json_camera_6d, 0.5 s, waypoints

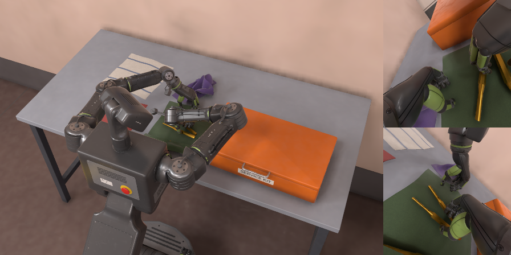R -45 3 2075, 4 65 76, 40 -70 58, 29, tips 15 25 124, 21 71 126, 4 66 124, -12 68 121, -27 72 110. L -21 -93 2173, -3 71 70, -100 -8 3, 36, tips 15 -21 125, 21 -72 125, 4 -72 125, -12 -72 121, -28 -75 109. Base. Camera 1562, -2 -67 -74
{"right": {"position": [-0.045, 0.003, 2.075], "rotation": [-0.914, -0.282, 0.291, 0.403, -0.705, 0.584], "gripper": 0.029, "thumb": [0.015, 0.025, 0.124], "index": [0.021, 0.071, 0.126], "middle": [0.004, 0.066, 0.124], "ring": [-0.012, 0.068, 0.121], "little": [-0.027, 0.072, 0.110]}, "left": {"position": [-0.021, -0.093, 2.173], "rotation": [-0.077, 0.701, -0.709, -0.997, -0.075, 0.034], "gripper": 0.036, "thumb": [0.015, -0.021, 0.125], "index": [0.021, -0.072, 0.125], "middle": [0.004, -0.072, 0.125], "ring": [-0.012, -0.072, 0.121], "little": [-0.028, -0.075, 0.109]}, "base": [0.000, 0.000, 0.000]}

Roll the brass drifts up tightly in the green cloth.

{"right": {"position": [-0.043, 0.014, 2.084], "rotation": [-0.914, -0.288, 0.286, 0.405, -0.685, 0.606], "gripper": 0.033, "thumb": [0.015, 0.024, 0.124], "index": [0.021, 0.069, 0.125], "middle": [0.004, 0.075, 0.127], "ring": [-0.012, 0.070, 0.122], "little": [-0.027, 0.072, 0.110]}, "left": {"position": [-0.020, -0.094, 2.174], "rotation": [-0.076, 0.700, -0.711, -0.996, -0.080, 0.027], "gripper": 0.036, "thumb": [0.015, -0.021, 0.124], "index": [0.021, -0.072, 0.125], "middle": [0.004, -0.072, 0.125], "ring": [-0.012, -0.072, 0.121], "little": [-0.028, -0.075, 0.109]}, "base": [0.000, 0.000, 0.000]}
